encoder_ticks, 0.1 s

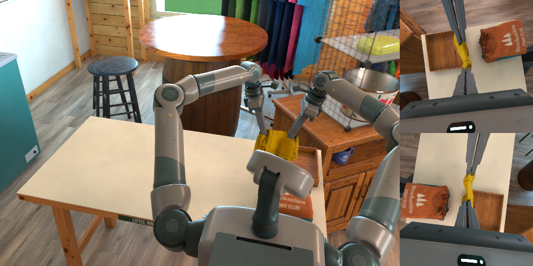R joints 117 25 -97 76 -56 85 -38, 665 -68 245, 0 32 -95, 100 0 0, 3. L joints 122 21 -106 75 -49 80 -40, 664 42 245, 0 -31 -95, -100 0 0, 3. Torso joints 529. Base. Camera -606 23 1045, 82 18 -55, 23 -97 2
3380,2329,941,2912,1415,3016,1618,3,3433,2291,844,2903,1487,2962,1596,3,529,0,0,2048

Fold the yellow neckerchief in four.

3380,2328,941,2912,1414,3017,1619,6,3433,2292,844,2903,1487,2962,1596,0,529,-24,43,2049
